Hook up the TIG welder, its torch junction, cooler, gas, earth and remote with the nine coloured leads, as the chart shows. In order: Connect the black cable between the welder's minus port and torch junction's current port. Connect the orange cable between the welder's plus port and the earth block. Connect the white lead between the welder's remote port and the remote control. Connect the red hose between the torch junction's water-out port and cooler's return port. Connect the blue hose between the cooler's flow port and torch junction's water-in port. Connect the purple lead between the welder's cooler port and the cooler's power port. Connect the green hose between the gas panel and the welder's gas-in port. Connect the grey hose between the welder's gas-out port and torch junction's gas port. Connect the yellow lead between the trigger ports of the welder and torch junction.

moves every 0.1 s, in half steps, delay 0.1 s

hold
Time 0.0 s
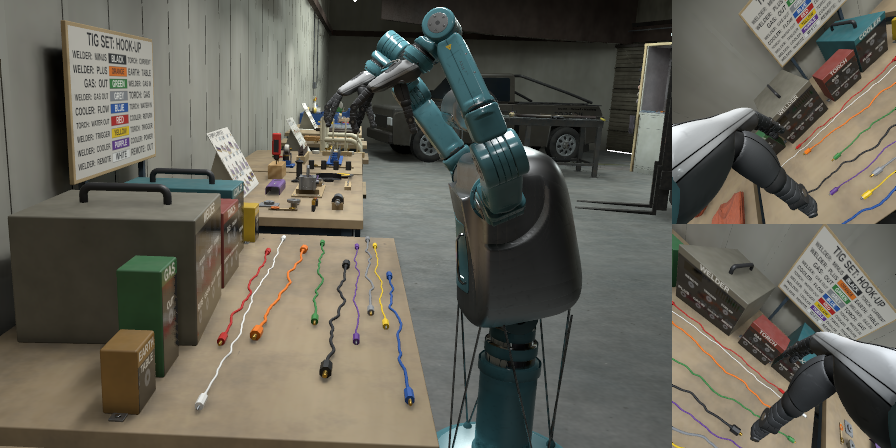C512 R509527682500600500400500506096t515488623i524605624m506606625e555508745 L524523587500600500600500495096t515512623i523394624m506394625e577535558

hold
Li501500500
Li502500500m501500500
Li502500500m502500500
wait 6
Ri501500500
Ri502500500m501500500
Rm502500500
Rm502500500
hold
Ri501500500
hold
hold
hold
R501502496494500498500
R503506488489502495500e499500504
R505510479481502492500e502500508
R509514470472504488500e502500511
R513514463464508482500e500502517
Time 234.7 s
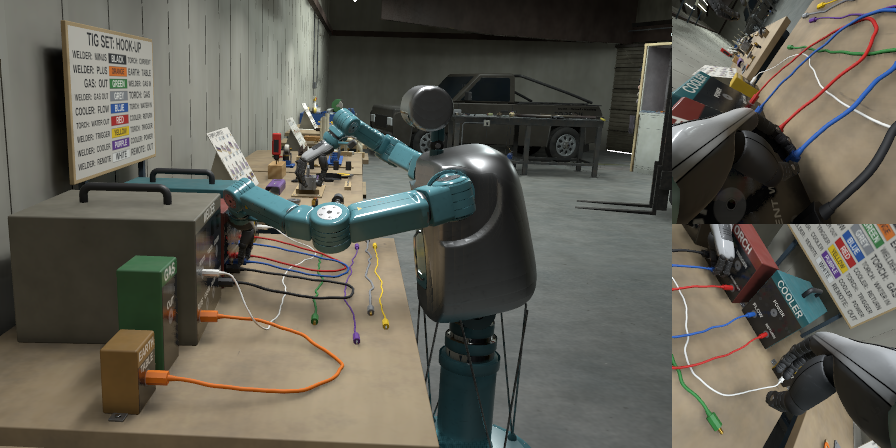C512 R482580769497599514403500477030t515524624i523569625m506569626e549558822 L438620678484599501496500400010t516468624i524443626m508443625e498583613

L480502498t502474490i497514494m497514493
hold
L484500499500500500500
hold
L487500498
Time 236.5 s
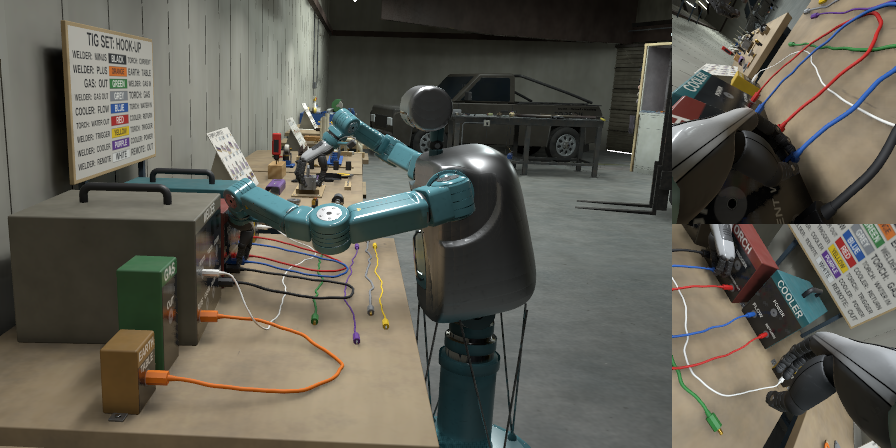C512 R481580769497599514403500477030t515524624i523569625m506569626e549558822 L437620678482598500498500400010t515468624i523443625m507443625e498583612

R493510532497510501500t500506499i500497500m500496499 L506496502t499500500i500501500m500501500
R490518554494518501500t500501500i500499500m500499500 L512484501t500501500i500499500m500499500
R486524570493524500500 L519468501t501501500i500498500m500498500
R484524576492526502500 L536452498t501501500i500498500m500497500
R484524569494524501500 L552446495t501505500i500492500m500492500
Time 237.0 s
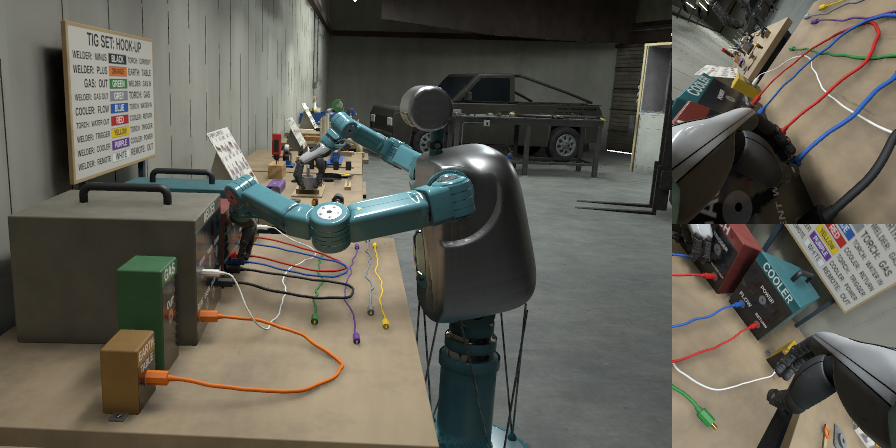C512 R479584779498599510401499489025t515527624i523567625m506567625e555561824 L439617678484599500497500400013t514470624i523442626m506442626e498582611

R488518553496518502500 L572442491t500507500i500490500m500490500e515482447
R493510534497512501500 L583444489500498500500t500504500e519480440
R498506518 L585452476501490498500
R499502504500502500500 L574462459502482497500m500499499
L547474442502472497500
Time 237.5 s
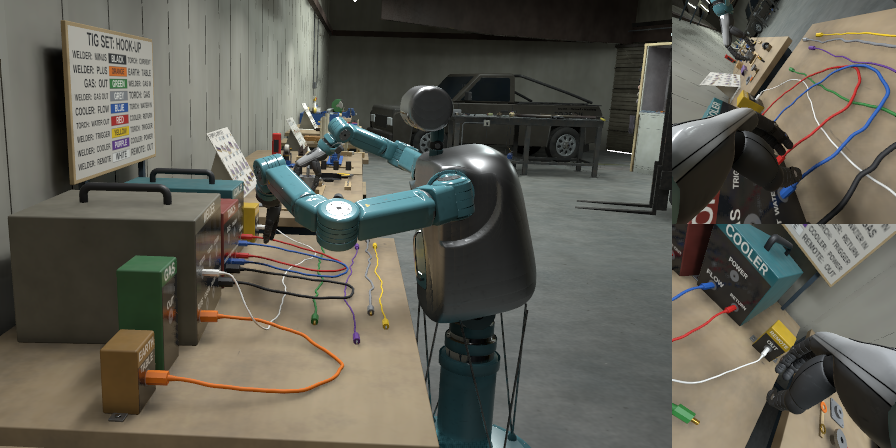C512 R477588791499600506400498504026t515526624i523568625m506568625e560563825 L458602675484599500500500400030t514476624i523432626m506431626e503578597

L521484434501466498500
L507490430502464497500
L504490427502462497500
L504490427501462498500
R500500500 L503490429501462498500
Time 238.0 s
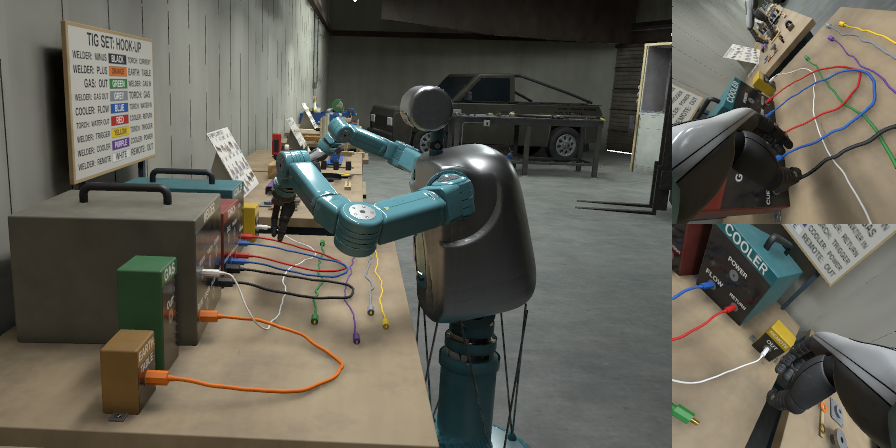C512 R477588791498600506400498504026t515526624i523568625m506568625e560563825 L465598658486599497530502404030t514476624i523431626m506431625e514576581

L503490429501464498500
L504490427501464498500
L504490427501462498500
L503490429501462498500
L503490429501462498500e549482468
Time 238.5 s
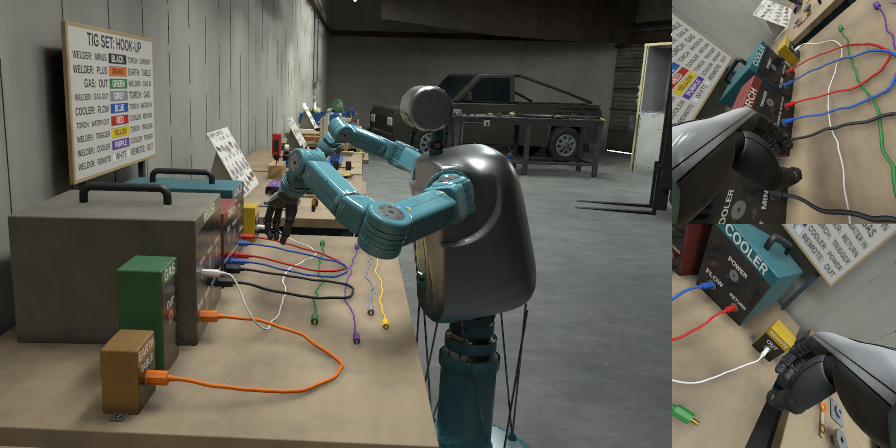C512 R477588791498600506400498504026t515526624i523568625m506568625e560563825 L466595639488599494560503420030t514476624i523431626m506431625e526573569

L504490430501464498500e550480469
L504490427501464498500
L504490427501462498500
L503490429501462498500
L503490429500462500500
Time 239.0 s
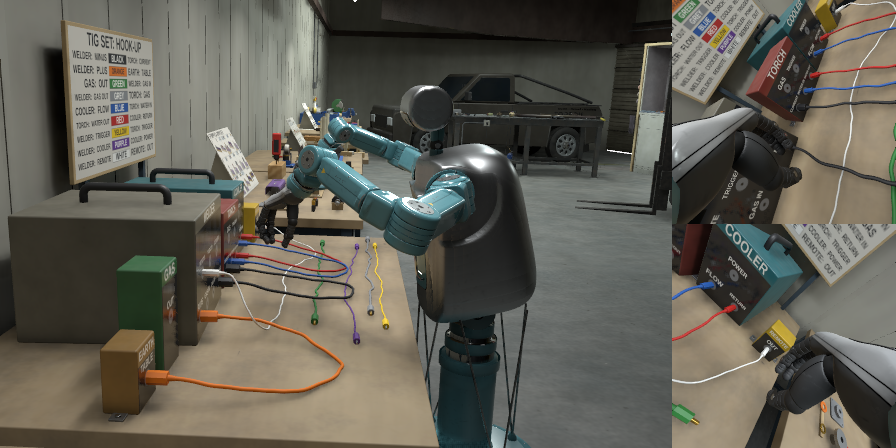C512 R477588791498600506400498504026t515526624i523568625m506568625e560563825 L467592619492599493584503446030t514476624i523431626m506431625e539569562

L504490427500462500500
L504490427501464498500
L503490429501464498500
L503490429501462498500
L504490435503466499500
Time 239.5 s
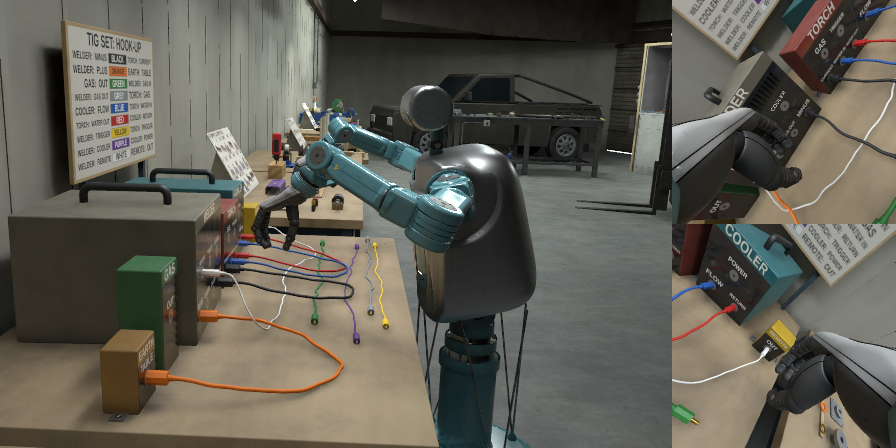C512 R477588791498600506400498504026t515526624i523568625m506568625e560563825 L468589600496600492597502477030t514476624i523431626m506431625e549567558

L504492442500470500500
L502494458500478500500
L501496474500486500500
L499498487
L499500497500498500500
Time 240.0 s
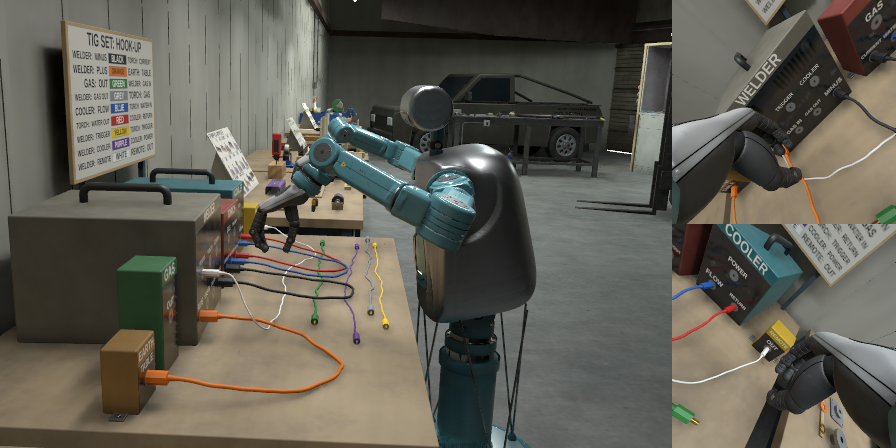C512 R477588791498600506400498504026t515526624i523568625m506568625e560563825 L469588587498600493600502501030t514476624i523431626m506431625e553566557

L500500500
hold
hold
B496501500
B487505500
B474511501
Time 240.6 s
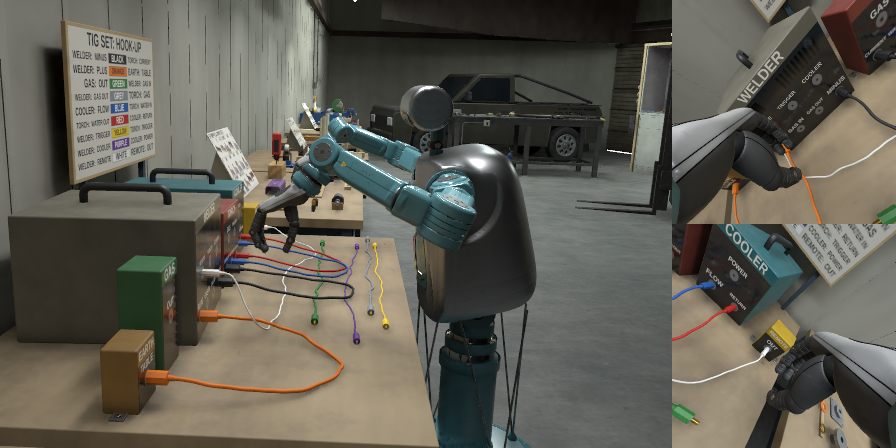C512 R477588791499600506400498504026t515526624i523568625m506568625e560563825 L469588586498600493600502502030t515476624i523431626m506431625e554566557

B462516501
B453519501
B448521501
B446522501
B449521500
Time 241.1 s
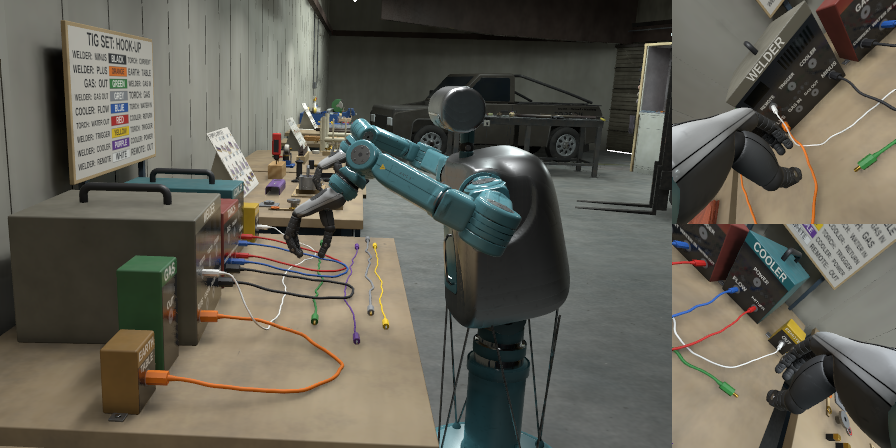C512 R498588781499600506400498503026t515526624i523568625m506568625e581563815 L491587576498600493600502502030t515476624i523431626m506431625e576566547

B455518500
B465514501
B477510501
B490505500
hold
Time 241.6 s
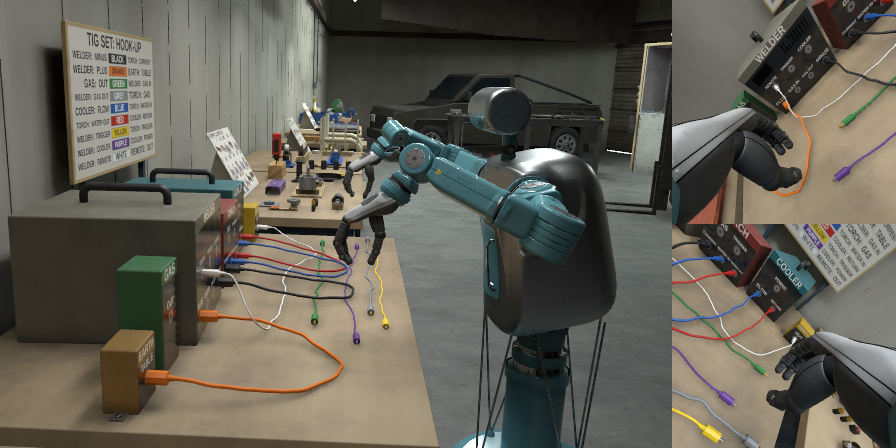C512 R521587770498600506400498503026t515526624i523568625m506568625e603563805 L514587565498600493600503503030t514476624i523431626m506431625e598566537

hold
hold
hold
hold
hold
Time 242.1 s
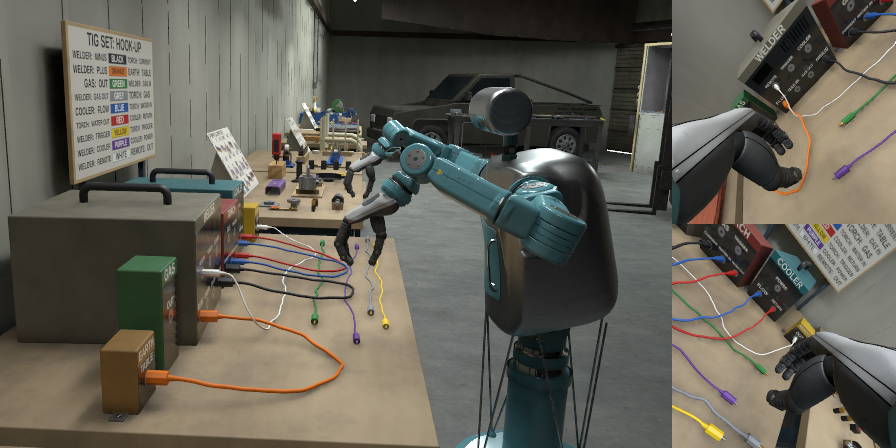C512 R520588770498600506400498503026t515526624i523568625m506568625e603563805 L514587565498600493600502503030t515476624i523431626m506431625e598566536

R500516500 L500516500t501499500i500502499
R500536500 L500538500t501494499i500504499m500502500
R497562501 L497564501t500499500i501500500m500501500
R496582502 L496582502500502500500t500497500i500501500
R496590502 L496588502t500502500i500498500
